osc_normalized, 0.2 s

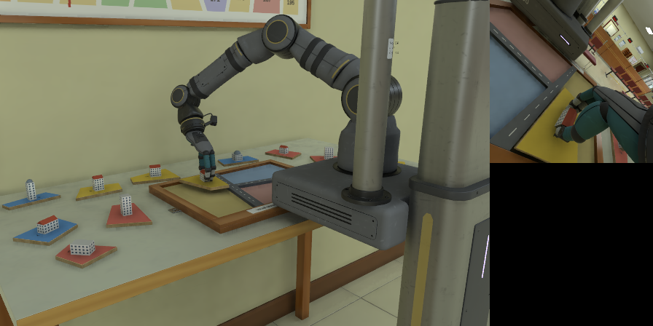R 402 213 43, 0 0 -100, -98 21 0, 31, tips 13 17 105, 18 60 105, 3 61 105. Base. Camera -526 796 378, 76 -59 -27, -61 -79 0

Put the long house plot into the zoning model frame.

[0.017, -0.015, -0.018, 0.000, 0.000, 0.000, 0.60, 0.000, 0.000, 0.000, 0.000, 0.000, 0.000, 0.000, 0.000, 0.000, 0.000, 0.000, 0.000]
